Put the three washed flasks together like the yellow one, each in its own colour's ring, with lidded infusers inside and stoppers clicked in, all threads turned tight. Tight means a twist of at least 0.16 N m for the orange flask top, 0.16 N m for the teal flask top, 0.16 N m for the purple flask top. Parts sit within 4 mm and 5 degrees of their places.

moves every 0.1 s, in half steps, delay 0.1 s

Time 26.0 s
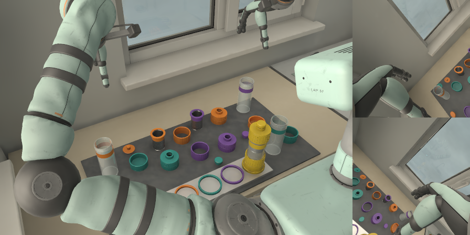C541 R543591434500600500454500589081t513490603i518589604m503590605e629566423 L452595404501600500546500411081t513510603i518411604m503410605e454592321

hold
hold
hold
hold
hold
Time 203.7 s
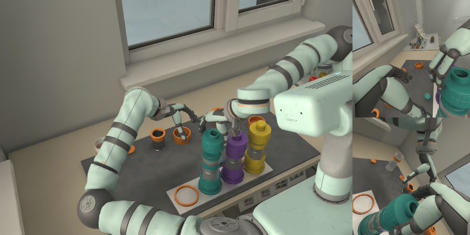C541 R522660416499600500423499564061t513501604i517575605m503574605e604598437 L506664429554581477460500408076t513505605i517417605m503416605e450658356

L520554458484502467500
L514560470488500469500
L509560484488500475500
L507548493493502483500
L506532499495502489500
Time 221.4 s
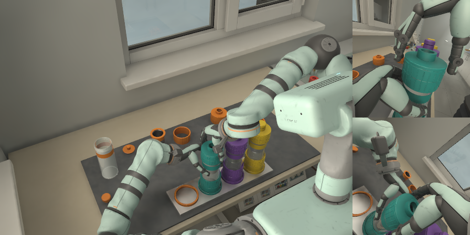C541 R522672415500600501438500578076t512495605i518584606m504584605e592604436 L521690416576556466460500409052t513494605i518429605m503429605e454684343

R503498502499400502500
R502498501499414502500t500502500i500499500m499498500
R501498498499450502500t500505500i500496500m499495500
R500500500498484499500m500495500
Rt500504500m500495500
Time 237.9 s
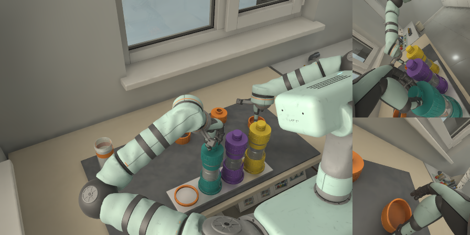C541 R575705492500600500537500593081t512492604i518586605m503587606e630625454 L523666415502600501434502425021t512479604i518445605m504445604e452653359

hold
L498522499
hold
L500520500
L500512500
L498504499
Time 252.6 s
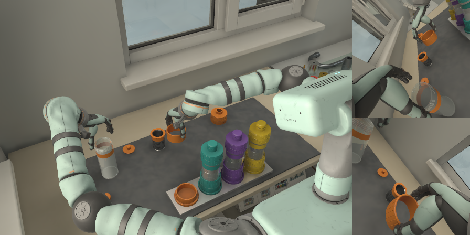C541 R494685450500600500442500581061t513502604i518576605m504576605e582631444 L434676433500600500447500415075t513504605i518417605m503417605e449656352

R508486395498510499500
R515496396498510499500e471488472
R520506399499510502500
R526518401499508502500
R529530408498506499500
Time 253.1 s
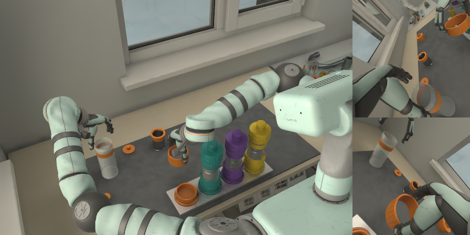C541 R497685421499600500450499586061t513502604i518576605m504576605e575624436 L435675433500600500447500415075t513504605i518417605m503417605e449656352

R527540424
R523546443
R514540466
R509528484
R505512493
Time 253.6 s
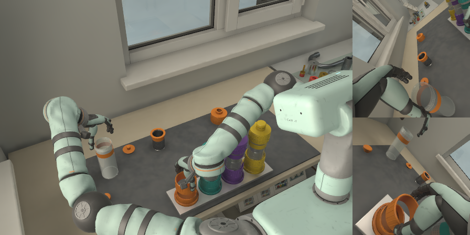C541 R502696405500600500451500587061t513502604i518576605m504576605e568627430 L435676433500600500447500415075t513504605i518417605m503417605e449656353

hold
hold
hold
R503498500e495486489
Re495464479
Re496452470
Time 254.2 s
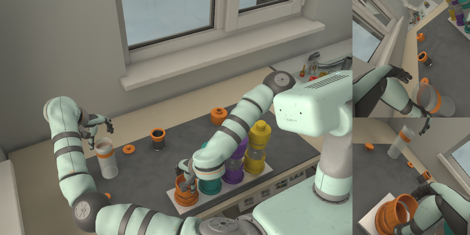C541 R502698405500600500451500587061t513502604i518576605m504576605e568626429 L435676433500600500447500415075t513504605i518417605m503417605e449656352

Re496456470
hold
hold
hold
R503500502502500501500t502512501i499492500m499496500 L507504505
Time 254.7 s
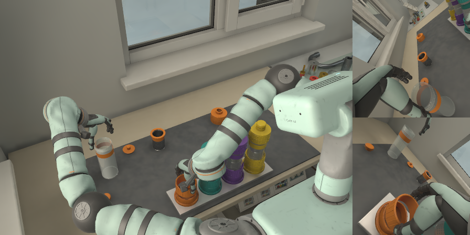C541 R502697405500600500451500587061t513502604i518576605m504576605e567618424 L435675433500600500447500415075t513504605i518417605m503417605e449656353

R503506502 L508512506499500502500t500498500i500504500m500503500
R504510501502500501500 L507522505t500496500i500506500m500505500
R503510500 L504528501i500506500m500505500
R503508500t500513500m501497500 L504522498t500497500i500506500m500505500
R503506500 L502514497t500497500i500506500m500505500
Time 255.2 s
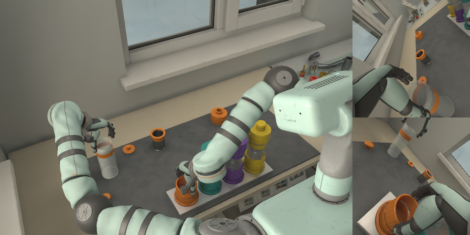C541 R502700406499600501451499587061t514502605i518576605m503576605e566619424 L435681434500600499447499415065t513500605i518423605m503422605e450659353

L504508498t500497500i500506500m500505500
Rt499509500i500494500m500497500 L503504500t500497500i500506500m500505500
Rt500503500i500498500m500499500 L503500500t500497500i500506500m500505500
Rt500499500i500501500m500501500 Lt500502500i500501500m500505500
Rt501499500 Lm500505500
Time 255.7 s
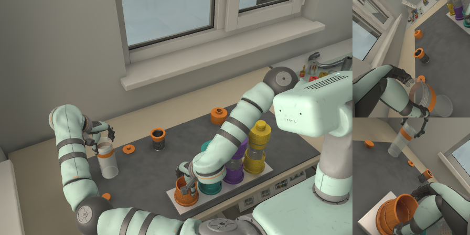C541 R502701406499600501451499587062t513502604i518577605m503576605e566620424 L435684434500600500447500415055t513498605i518431605m503429605e450661352

Rt500498500i500502500m500502500 Lm500505500
Rt500498500i500502500m500503500 Lm500505500
Rt500494500i500505500m500506500 Li500501500m500501500
Rt500493500i500507500m500507500 Lt500494500i500504500
Rt499495500 Lt500490501i500507500m500502499
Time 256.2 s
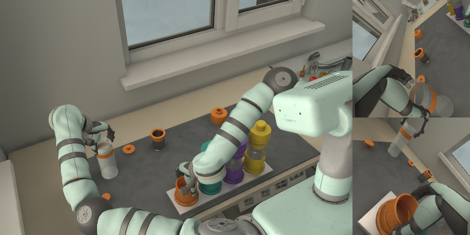C541 R502701406499600501451499587073t514497604i518582605m503582605e566620424 L435684434500600500447500415056t513500605i518431605m503433605e450661352

hold
Lt500491500i500506500m500505499
R503496500i500499500 Lt500491500
R504486498
R503472500 L504494498m501504499
R502450501 L504484498
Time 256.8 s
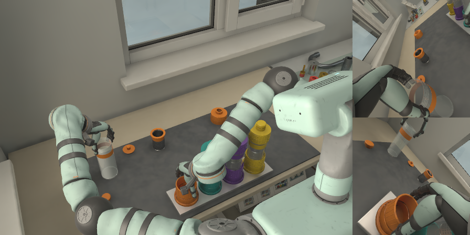C541 R502700406499600501451499587080t513493604i518585605m503585605e566619424 L435684434500600500447500415053t513498605i518433605m503434605e450661352

R500432507500502500500t500503500i500497500m500497500 L504472498
R497426525500504500500t500503501i500497501m500499500 L507454497
R494428543500506500500t500507501i500495501m500497500 L515438493
R497438564500508500500t500501500i500499500m501500500 L535432485
R502452580500510500500t500503500i500498500m500498500 L555436478
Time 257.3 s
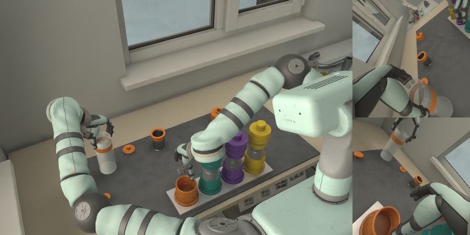C541 R501683411499600501453499589074t513496605i518582606m503584605e572610425 L436675433500600500447500415053t513498605i518433606m504434605e449656353

R512468590500510500500t500498499i500501499 L572444470500498500500
R522482594500510500500t500501500i499500500 L583452466
R529494594502508501500t500499500i500501500 L589462460
R537502593t500499500i500501500 L592470460e493496468
R542506589500496500500 L594476461500500497500
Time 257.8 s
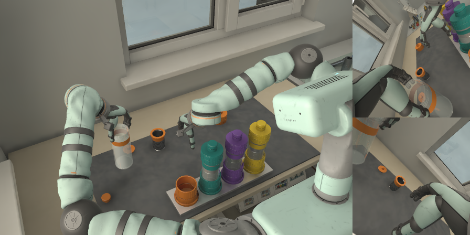C541 R504676436500600500461500592071t513498605i518581606m503582605e583608434 L455662425499600500448499414053t513499605i518433606m504434605e446651342

R546512587500492500500 L595480459500498497500
R552516583500488500500 L595486459
R555518581501486498500 L596490458
R558520578503486500500 L598494459
R557524575502488501500 L594498461
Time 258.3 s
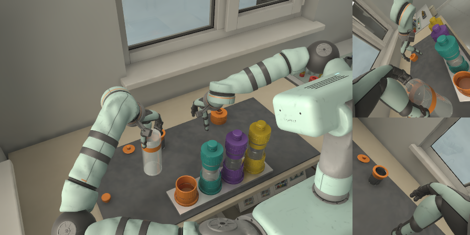C541 R517681460500600500454500589072t513497605i518582605m503582605e600613445 L480658414499600500449500414053t513499605i518433606m504434605e445648335

R550526567500492500500 L584506464
R540524560500496500500 L571510469500498497500e501502508
R527518541500498500500 L549510479
R515510523 L529508486t501490500
R507504510 L516504492500502500500
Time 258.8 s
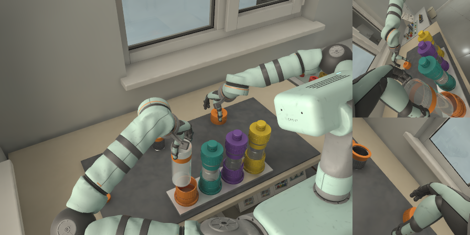C541 R529688478500600500448500585072t513497605i518582605m503582605e612619452 L501660406500600500451500413053t513499605i518433606m504434605e445646335

hold
hold
hold
hold
hold
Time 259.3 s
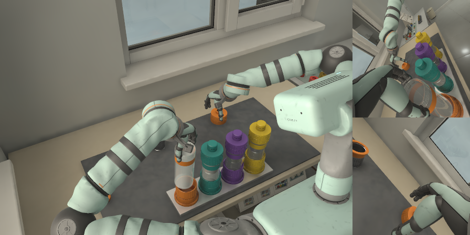C541 R529688479500600500448500585072t513497605i518582605m503582605e613620452 L502661405500600500450500414053t513498605i518433606m504434605e445646336

R501496496
hold
hold
hold
Rt500499500i500501500m500501500 L503498502
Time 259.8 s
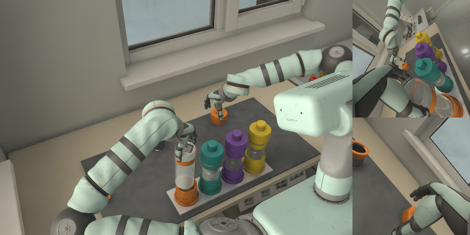C541 R529688479500600500448500585072t513497605i518582605m503582605e613620452 L502661405500600500450500414053t514498605i518433606m504434605e445646336

L504500505500500497500
L503502507
L504504505500500497500
L503508502
L503514500m500503500
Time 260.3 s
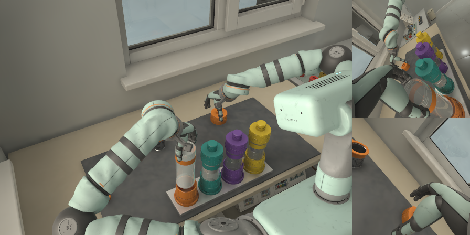C541 R529688479500600500448500585074t513496605i518583605m503582605e613620452 L503662407502600499450501414053t514498605i518433606m504434605e445647337

L504524498
L504532498
L501534498
L501534498
L503534500
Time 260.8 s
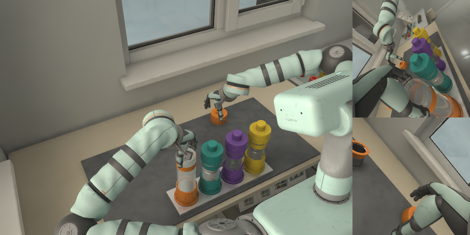C541 R529688479500600500448500585074t513496605i518583605m503582605e613620452 L503670407502600499450501414053t514498605i518433606m504433606e445652335

L503534500
L501526498
L501516498
L504508498
L504504498
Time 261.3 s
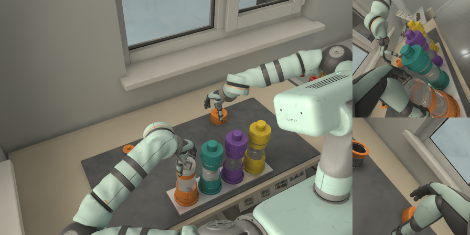C541 R529688479500600500448500585074t513496605i518583605m503582605e613620452 L502679407502600499450501414053t514498605i518433606m504433606e445658334

hold
Lt500493500i500505499m500503499
Lt500498500i500502500m500501500
Lt500501500i500499500m500499500
Lt500501500i500498500m500498500
Lt500501500i500498500m500498500
L501486498t500502500i500497500m500497500e501504506
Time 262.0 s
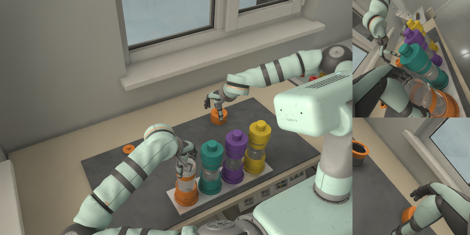C541 R529688479500600500448500585074t513496605i518583605m503582605e613620452 L503680407502600499450501414056t513500604i518431606m504432606e445658333

L501474498t500505500i500493500m500493500
L500460503t500507500i500488500m500487500
R501498498t500501500i500499500m500499500 L495452507500498500500t499497501i500503500m500504500
R492496497500498500500t500503500i500498500 L482460522t499487500i499510499m500512499
R477496494500496500500t500501500i500499500 L467474540500498500500t500488500i499510499m500512499
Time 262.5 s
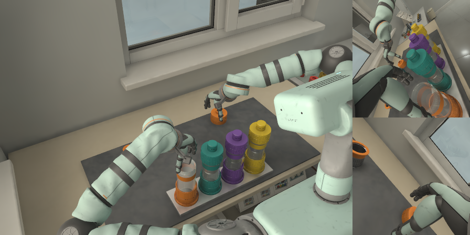C541 R529688479500600500448500585074t513496605i518583605m503582605e612620452 L502672408502600499450501413070t513506605i518423606m503423606e445654335

R455492490500490500500t500502500i500498500m500498500 L449492555500496500500t500492499i500509499m500507499
R436490487500482500500t500499500i500501500m501500500 L437504565502494501500t500491499i500505500m500505500
R419488482500474500500i500501500m500501500 L433516570502494501500t500489500i500504501
R409490477500470503500m500501500 L434526569500494503500t500489500i500504500m500503500e511532540
R405496475500476503500 L434532566502494504500t500499500i500502500m500501500e514536542
